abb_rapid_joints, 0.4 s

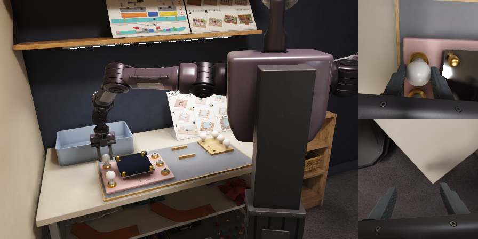R joints 102 46 -116 105 -71 4 65, 462 -218 921, 0 0 -100, 99 -14 0, 69. L joints 47 96 -82 67 -59 17 -89, 252 703 855, 0 0 -100, 43 -90 0, 39. Torso joints 761. Base. Camera -868 169 1459, 93 14 -34, 14 -99 -4
T_ROB_R: MoveAbsJ [101.9,46.1,-116.5,104.6,-70.6,3.7,65.4], vmax, fine, tool0;
T_ROB_R: g_MoveTo 69.2;
T_ROB_L: MoveAbsJ [46.7,96.2,-81.9,66.8,-58.6,17.2,-88.6], vmax, fine, tool0;
T_ROB_L: g_MoveTo 38.8;
Set_torso [761.1];
Set_base [0.0,0.0,0.0];

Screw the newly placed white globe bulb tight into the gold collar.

T_ROB_R: MoveAbsJ [102.0,46.1,-116.4,104.7,-70.7,3.6,65.5], vmax, fine, tool0;
T_ROB_L: MoveAbsJ [40.2,96.5,-77.4,67.3,-56.4,18.3,-142.1], vmax, fine, tool0;
T_ROB_L: g_MoveTo 37.3;
Set_base [0.0,0.1,0.0];
